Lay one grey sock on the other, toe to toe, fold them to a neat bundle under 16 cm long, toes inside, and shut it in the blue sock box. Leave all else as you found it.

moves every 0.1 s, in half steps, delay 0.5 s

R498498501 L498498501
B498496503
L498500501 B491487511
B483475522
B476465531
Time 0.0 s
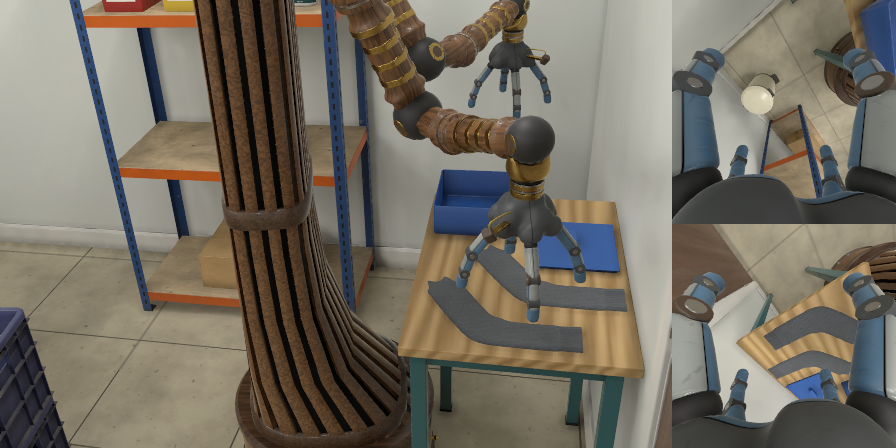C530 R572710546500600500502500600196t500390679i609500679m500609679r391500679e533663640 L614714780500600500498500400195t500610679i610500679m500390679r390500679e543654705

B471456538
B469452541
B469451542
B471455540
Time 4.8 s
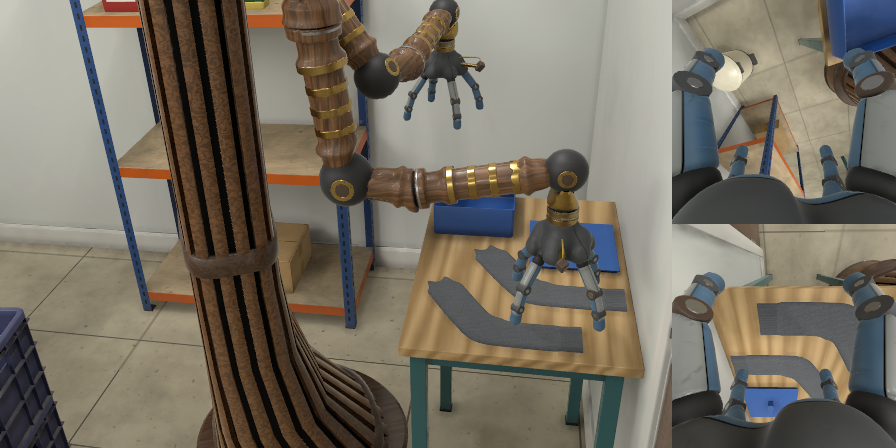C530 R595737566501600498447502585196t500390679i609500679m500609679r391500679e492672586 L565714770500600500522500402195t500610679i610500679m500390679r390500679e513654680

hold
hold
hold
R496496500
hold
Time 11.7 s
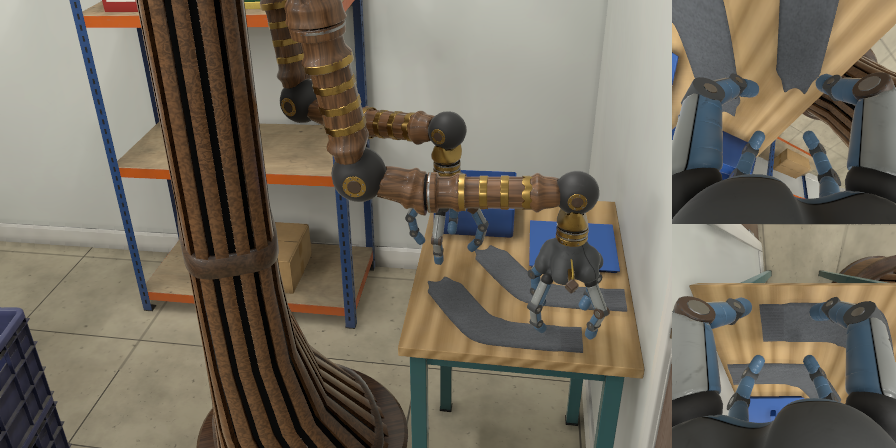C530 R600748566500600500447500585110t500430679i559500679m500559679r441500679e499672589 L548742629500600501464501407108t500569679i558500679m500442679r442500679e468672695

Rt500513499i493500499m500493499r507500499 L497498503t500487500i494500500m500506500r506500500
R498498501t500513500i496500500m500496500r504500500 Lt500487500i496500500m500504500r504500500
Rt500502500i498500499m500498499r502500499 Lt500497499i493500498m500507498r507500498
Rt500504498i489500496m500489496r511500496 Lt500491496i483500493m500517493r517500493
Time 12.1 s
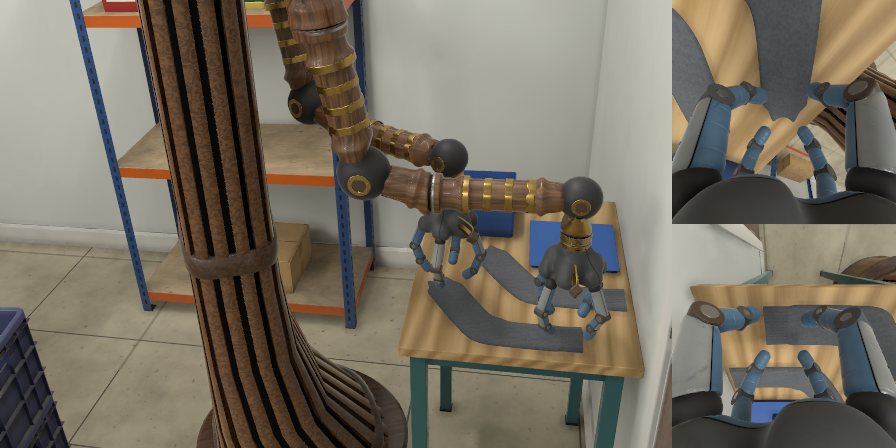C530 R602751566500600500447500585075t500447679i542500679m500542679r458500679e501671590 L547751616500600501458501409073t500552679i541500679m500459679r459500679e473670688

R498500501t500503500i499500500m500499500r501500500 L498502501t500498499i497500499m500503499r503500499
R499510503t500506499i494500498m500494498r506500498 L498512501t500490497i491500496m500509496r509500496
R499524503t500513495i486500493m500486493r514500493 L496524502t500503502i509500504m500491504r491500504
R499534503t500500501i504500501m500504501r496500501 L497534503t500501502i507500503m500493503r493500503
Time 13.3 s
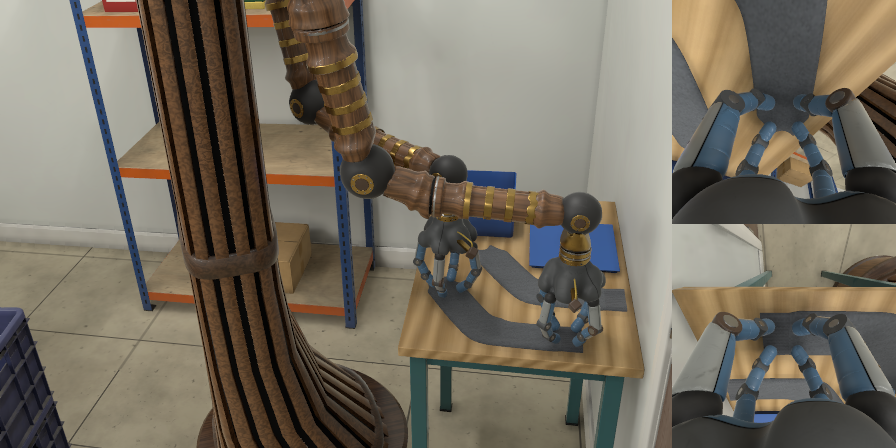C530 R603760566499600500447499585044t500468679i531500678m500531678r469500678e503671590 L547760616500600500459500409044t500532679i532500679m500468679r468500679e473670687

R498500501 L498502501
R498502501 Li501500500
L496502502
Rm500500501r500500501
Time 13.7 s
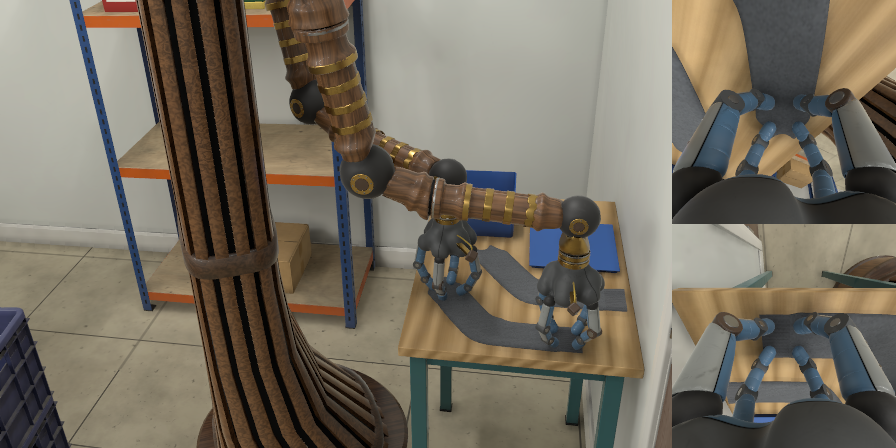C530 R602761566500600500447500585045t500468679i532500678m500532678r468500678e503671590 L547761616500600500459500409044t500532679i532500679m500468679r468500679e473670687

Ri500500501 Lt500501500m500499500
Rt500498501
Lr499500500
Li502500500
Rm500501500r499500500 L498502501
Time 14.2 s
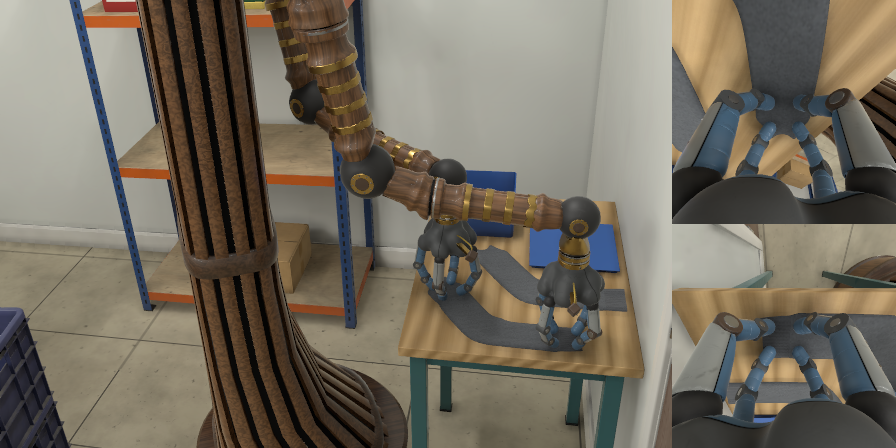C530 R602761566500600500447500585044t500469679i532500678m500532678r468500678e503671590 L547761616500600500459500409044t500532679i532500679m500468679r468500679e473670687

Ri501500500
R496502502t500505500i495500500m500495500r505500500 L498502501t500496500i497500500m500504500r505500500
R494504501 L499504498
R492504501t500505500i495500500 Lt500496500m500505500
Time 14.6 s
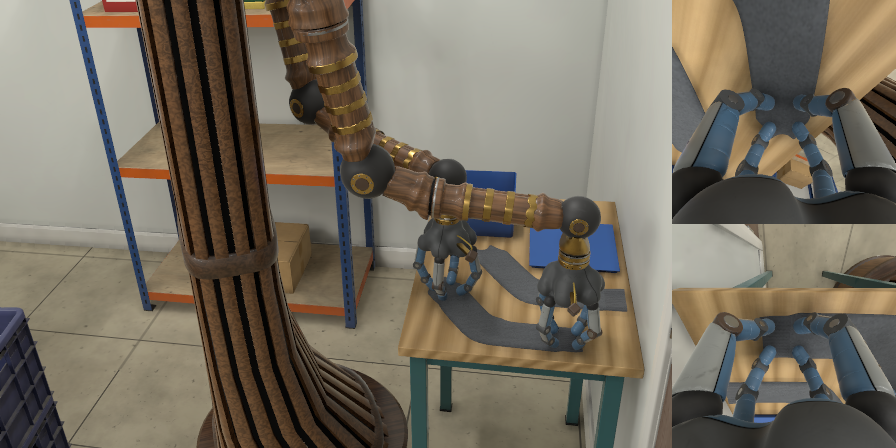C530 R602761566500600500447500585044t500468679i532500679m500532679r468500679e503671590 L547761616500600500459500409044t500532679i532500678m500468679r468500679e473670687

Rt500505500i495500500m500495500r505500500 L499504498t500496501i496500501m500504501r505500500
R493504503t500505500i495500500m500495500r505500500 L499504498m500504500r505500500
R493504503t500505500i495500500r505500500 L498504496t500496500i496501500m500504500r505500500
R492504501t500505500i495500500m500495500r505500500 Lt500495500i495501500m501505500r505500500
R492504501t500505500i495500500m500495500r505500500 L497506499t500496500i496501500r505500500
R492504501t500505500i495500500r505500500 L499504498t500496500i496500500m500504500r505500500
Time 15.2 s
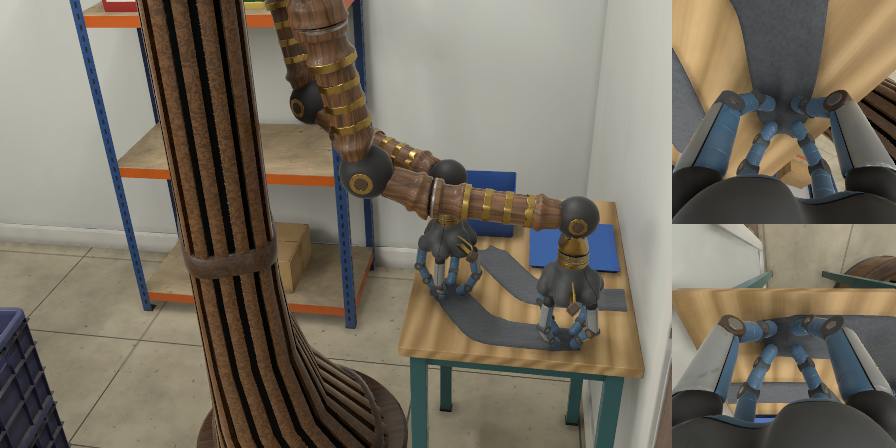C530 R602761566500600500447500585035t500473679i527500679m500527679r473500679e502671590 L547762616500600500459500409036t500528678i530500678m500472678r472500679e474670687

R492504501t500505500i495500500m500495500r505500500 Lt500496500i496500500m500504500r505500500
R492504501t500505500i495500500m500496500r505500500 L497504499t500496501i496500501m500504501r505500500
R493504503t500504500i495501500m501496500r505500500 L497504499t500496501i496500501m500504501r505500500e497500493
R493504503t500504500i495501500m501496500r505500500 L497506499t500496500i496501500m500505500r506500500e496500491
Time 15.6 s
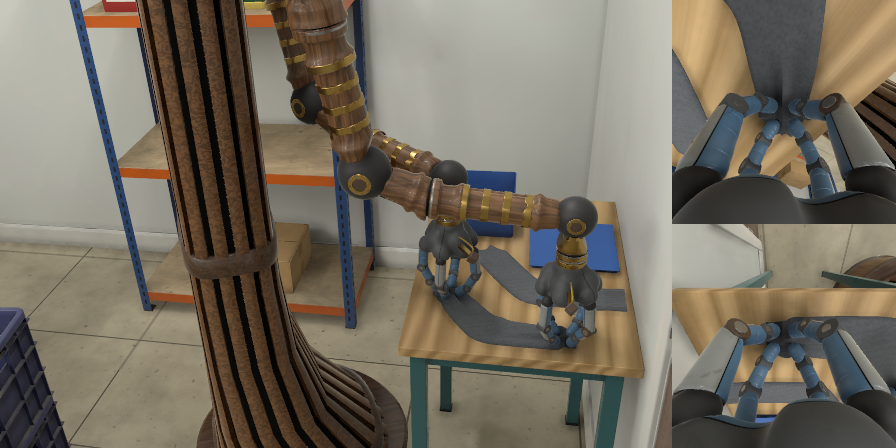C530 R601761566500600500447500585024t500479679i522500679m500522679r478500679e501671590 L547761615500600500459500409026t500522678i525500678m500477678r478500679e474670686

R490504502t500505500i495501500m501495500r506500500 L497506499t500495500i495501500m500505500r506500500e502498495
Rt500506499i499500499m500495500r502500499 L499506498t500495500i495501500m500505500r507501499e503498497
R492506501t500501499m500494500 L499506498t500494500i495500500m500506500r502501499e503498497
R493500503m500493499 L498500501t500499499i494501499m500502499
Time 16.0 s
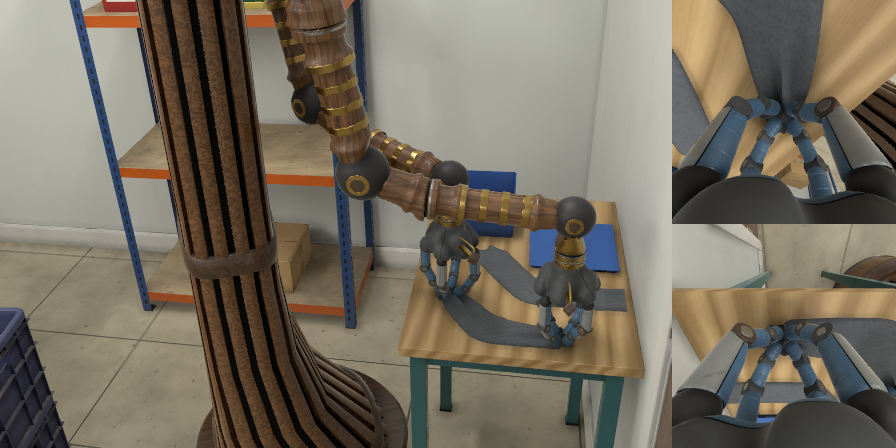C530 R600761566500600500447500585012t500486679i516499679m499517679r484500679e500671589 L548761614500600500459500409016t500517679i520499679m500482679r483500679e475669685

R495488504t500503498i497500498m501497498r504499498 L499490503i493501499
R498472505t500513494i485500492m501486491r516500491 L502472504t500498498i496501498m500504498r504501498
R501454506t500521488i473500483m500475482r528500482 L502454505t500486494i485500491m500516492r516501491
R501446508t500526483i466500476m500467475r536500475 L501448508t500478488i473501482m500528483r528500482
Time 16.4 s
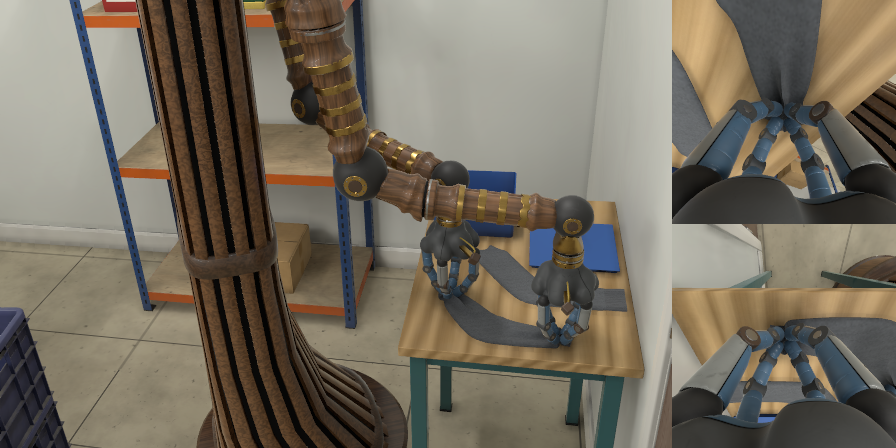C530 R600761567500600500447500585006t500488680i515500680m500514680r485501681e499672589 L548761613500600500459500409008t500513680i515499680m500485680r486499681e475669684

R501448508r535499475 L501450508t500473483i465501474m500536474r536500474
R501462506 L501462506500500500500
Lm499533475
R500496500
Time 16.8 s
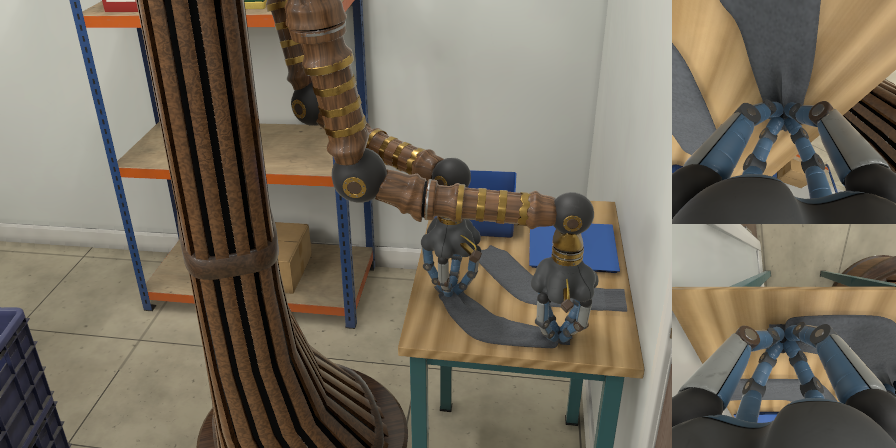C530 R599758567500600500447500585004t500488680i515500679m500511679r485500680e498672589 L549758613500600500459500409008t500514680i514499681m500486680r486500680e474670684

hold
L498498501
hold
R496498502
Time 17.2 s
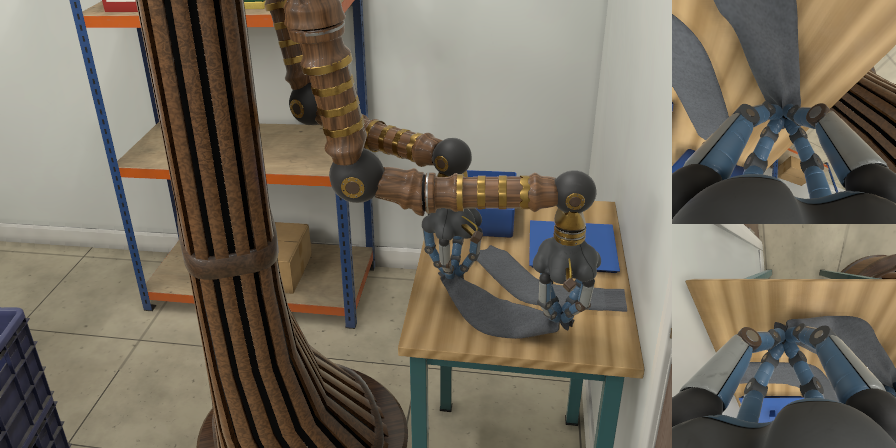C530 R600748568500600500447500585000t500490679i513501678m499510678r488503679e498672589 L549748615500600500459500409001t500511680i512497679m501490679r488498679e473670686

hold
R498496501 L498496501
R502478505 L502478505
R507454510 L507454510
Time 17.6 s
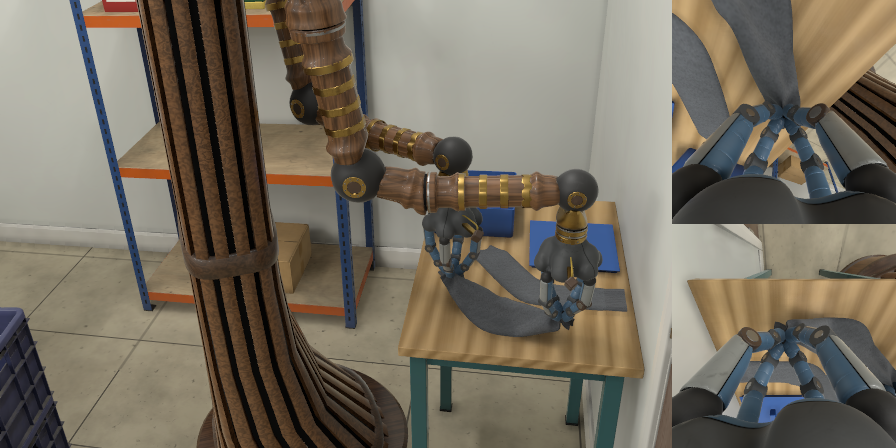C530 R600748568500600500447500585000t500490679i513501678m499510678r488502679e498672589 L549748614500600500459500409001t500511680i512497679m501490679r488498679e473670686

R515436519500498500500 L514436518
R525430526500498500500 L527430525
R546452539 L548454538
R564486550499500498500 L566488549
R566516554498500496500 L565518552
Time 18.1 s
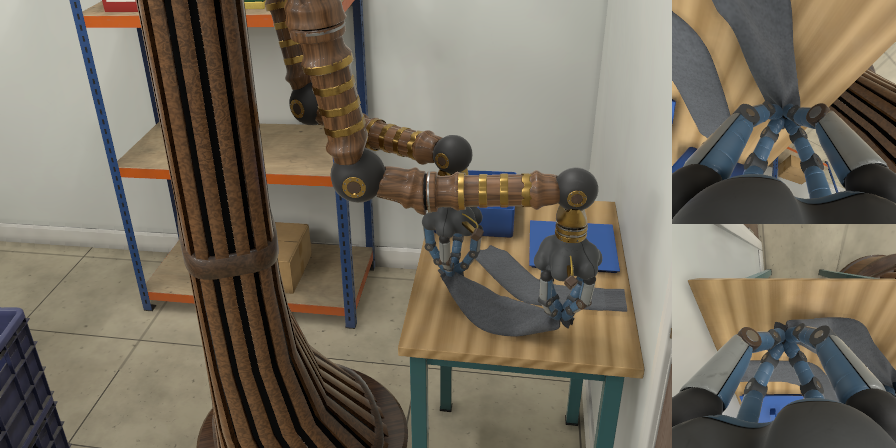C530 R601745569500600500447500585000t500490679i513501678m499510678r488502679e499672589 L550745615500600500459500409001t500511680i512497679m501490679r488498679e473670686

R554534553499500492500 L556536552
R542542549497500488500 L543544548
R533544544496500486500 L534544542
R526544539498500486500 L528544538
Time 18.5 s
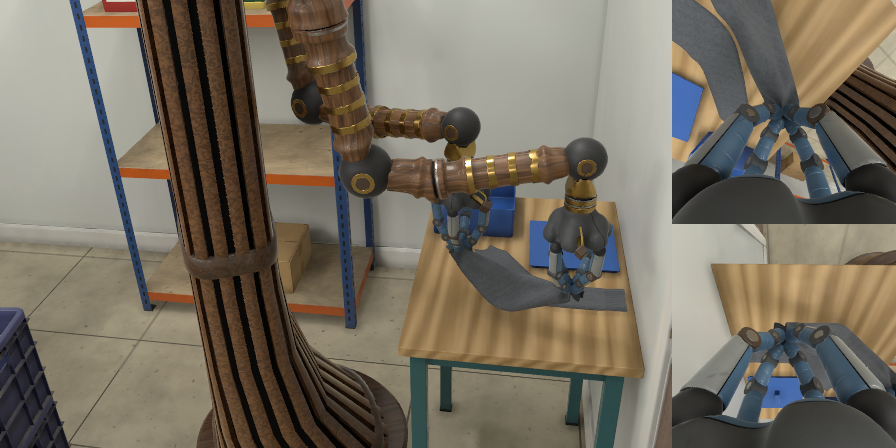C530 R607733574500600500446500584000t500490679i513501678m499510678r488502679e504671592 L556733620501600499459500409001t500511680i512497679m501490679r488498679e475670686

R523546536497500484500 L526544534
R519544533497500484500 L525542531
R518542531497500484500 L524542529
R516540526497500484500 L520540526
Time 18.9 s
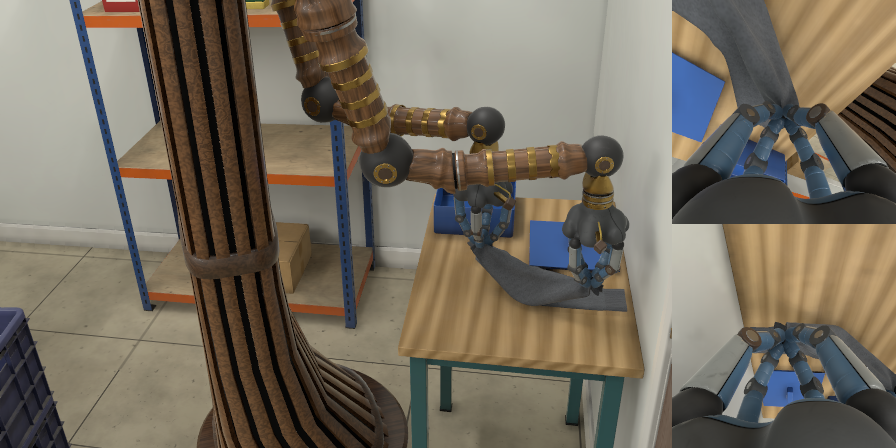C530 R621741586506600498447504584000t500490679i513501678m499510678r488502679e513668597 L571741632499600500459500409001t500511680i512497679m501490679r488498679e481668686

R511536524496500486500 L516536521
R505528517498500490500 L511530515
R502522510499500494500 L504524509
R500512504500500496500 L501512506
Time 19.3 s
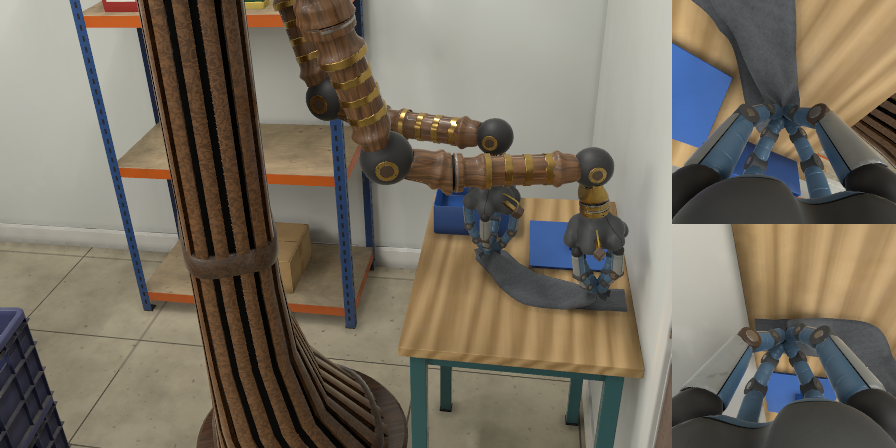C530 R626750593514599497447511584000t500490679i513501678m500510678r488502679e512668598 L576750639499600500459500409001t500511680i512497679m501490679r488498679e484668686

hold
hold
hold
hold
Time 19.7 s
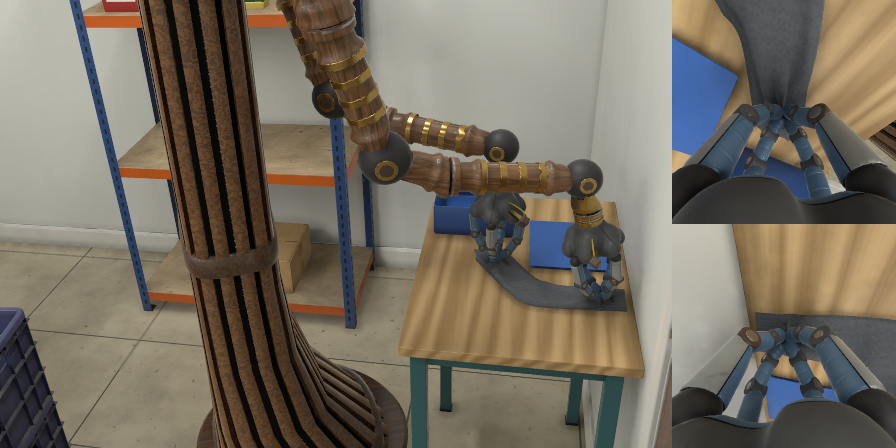C530 R630758598523597494448517584000t500490679i513501678m500510678r488502679e512668599 L580759643500600500459500409001t500511680i512497679m500490679r488498679e487667685

R500498500499500498500t500521486i470499479m500472479r529498479 L497502503t500478485i470503478m499529478r531502477
R502498499498500496500t500506493i487499489m500490490r512498489 L498502505t500493492i488503489m499511489r514502488
R503498501499500494500t500484501i509499498m500512498r489498499 L496500506t500512498i510503497m499488498r490502497
R503496501t500481500i519499500m500522500r479498501 L496500506t500518501i519503500m500478501r481502500
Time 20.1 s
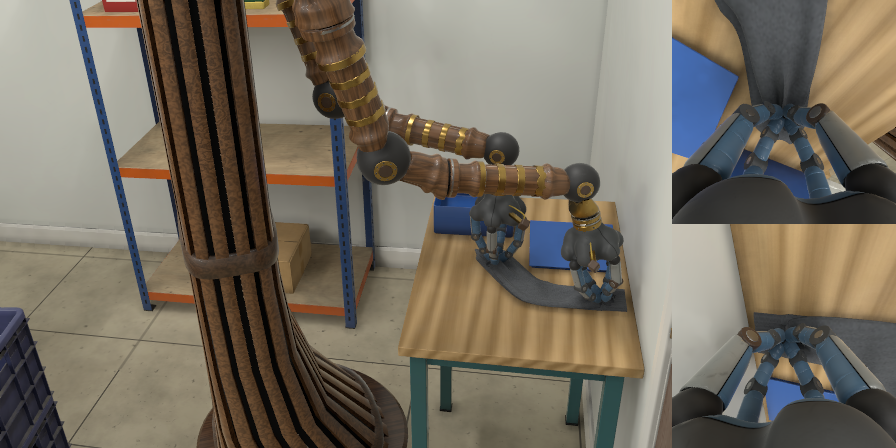C530 R631760598524597494449518584000t500490679i513501678m500510678r488502679e511668599 L581760644500600500459500409001t500511680i512497679m501490679r488498679e487666685

R502496499498500496500t500479501i521499502m500525503r478498502 L496498506t500522501i522503502m500475503r479501501
R502496499498500495500t500488500i515499503m500517503r486499502 L498498505i516501503m500483503r484500503
R500496500t500495501i505500502m500506502 L496498506i506500501m500494501r494500501
R500494500500500496500t500499500i501500501m500502501 Lt500501500
R501496502499500494500t500501500 L496500506t500497500i496500499m500504499r504500499
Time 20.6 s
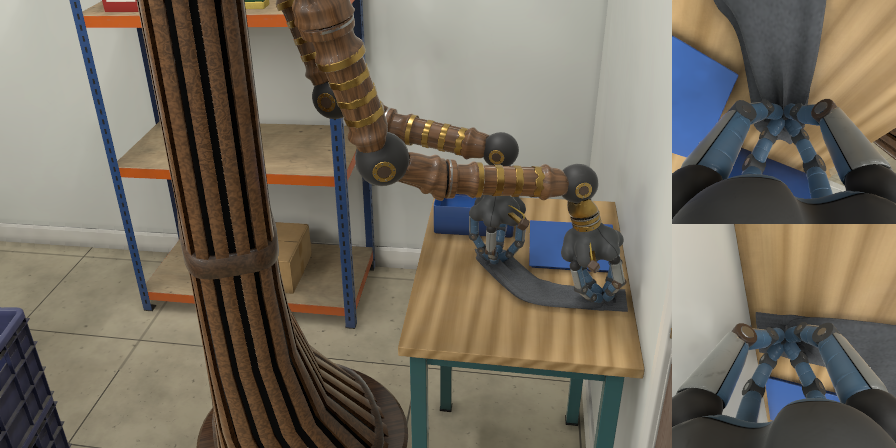C530 R632760598527596494449520584019t500479679i519501676m500517676r481501677e510669598 L580761644500600500459500409017t500520677i518499676m500483676r481500676e487667686

R501496502 L496500506t500491497i489500495m500512495r511500495
R503494501498500496500 L496498506t500486494i481500491m500519491r518500491
R504494500498500495500 L498498505r516500492
R503496501499500494500 L496498506t500496499i494500498m500506498r506500498
